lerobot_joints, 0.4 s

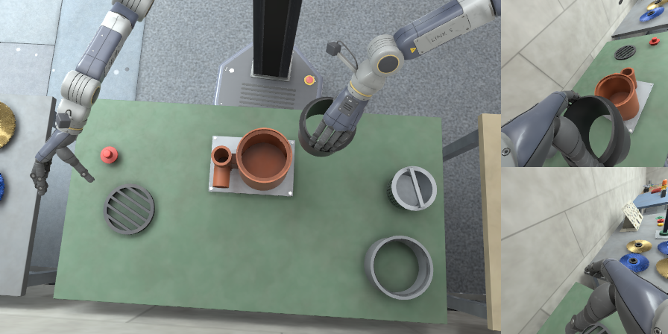R joints 66 33 -54 82 13 -40 82, 625 -441 327, 76 31 -58, 37 -93 0, 96, tips 15 -12 123, 21 106 124, 4 106 125, -13 107 122, -28 104 102. L joints 68 93 -125 127 32 -33 66, 377 176 297, -1 -6 -100, -90 43 -2, 96, tips 15 21 118, 21 -116 118, 4 -115 120, -13 -111 119, -28 -108 100. Torso joints 734. Base. Camera 713 33 1308, -19 -4 -98, -14 99 -1
{"right_j1.pos": 65.8, "right_j2.pos": 33.3, "right_j3.pos": -54.3, "right_j4.pos": 82.0, "right_j5.pos": 13.1, "right_j6.pos": -40.1, "right_j7.pos": 82.4, "right_grip.pos": 100, "right_thumb_x.pos": 15.0, "right_thumb_y.pos": -12.1, "right_thumb_z.pos": 123.1, "right_index_x.pos": 21.1, "right_index_y.pos": 105.7, "right_index_z.pos": 124.2, "right_middle_x.pos": 4.0, "right_middle_y.pos": 106.3, "right_middle_z.pos": 125.3, "right_ring_x.pos": -12.5, "right_ring_y.pos": 106.7, "right_ring_z.pos": 121.6, "right_little_x.pos": -28.1, "right_little_y.pos": 104.4, "right_little_z.pos": 102.2, "left_j1.pos": 68.4, "left_j2.pos": 93.5, "left_j3.pos": -125.1, "left_j4.pos": 126.6, "left_j5.pos": 31.8, "left_j6.pos": -32.5, "left_j7.pos": 65.6, "left_grip.pos": 100, "left_thumb_x.pos": 15.3, "left_thumb_y.pos": 21.0, "left_thumb_z.pos": 117.8, "left_index_x.pos": 21.3, "left_index_y.pos": -116.3, "left_index_z.pos": 117.7, "left_middle_x.pos": 3.7, "left_middle_y.pos": -115.4, "left_middle_z.pos": 120.1, "left_ring_x.pos": -12.7, "left_ring_y.pos": -111.3, "left_ring_z.pos": 119.1, "left_little_x.pos": -28.1, "left_little_y.pos": -107.8, "left_little_z.pos": 100.0, "t1.pos": 734.5, "forward.pos": 0.0, "left.pos": 0.0, "turn_left.pos": 0.0}

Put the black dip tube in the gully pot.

{"right_j1.pos": 65.9, "right_j2.pos": 33.3, "right_j3.pos": -54.3, "right_j4.pos": 82.2, "right_j5.pos": 13.2, "right_j6.pos": -40.3, "right_j7.pos": 82.4, "right_grip.pos": 100, "right_thumb_x.pos": 14.9, "right_thumb_y.pos": -12.0, "right_thumb_z.pos": 123.1, "right_index_x.pos": 21.1, "right_index_y.pos": 105.6, "right_index_z.pos": 124.3, "right_middle_x.pos": 3.9, "right_middle_y.pos": 106.3, "right_middle_z.pos": 125.3, "right_ring_x.pos": -12.6, "right_ring_y.pos": 106.7, "right_ring_z.pos": 121.6, "right_little_x.pos": -28.2, "right_little_y.pos": 104.3, "right_little_z.pos": 102.2, "left_j1.pos": 48.5, "left_j2.pos": 92.0, "left_j3.pos": -115.7, "left_j4.pos": 119.6, "left_j5.pos": 41.2, "left_j6.pos": -42.0, "left_j7.pos": 71.8, "left_grip.pos": 100, "left_thumb_x.pos": 12.3, "left_thumb_y.pos": -4.0, "left_thumb_z.pos": 123.8, "left_index_x.pos": 19.6, "left_index_y.pos": -94.6, "left_index_z.pos": 123.9, "left_middle_x.pos": 3.9, "left_middle_y.pos": -104.3, "left_middle_z.pos": 122.1, "left_ring_x.pos": -10.7, "left_ring_y.pos": -103.3, "left_ring_z.pos": 121.1, "left_little_x.pos": -28.1, "left_little_y.pos": -107.8, "left_little_z.pos": 100.3, "t1.pos": 733.5, "forward.pos": 0.0, "left.pos": 0.0, "turn_left.pos": 0.0}
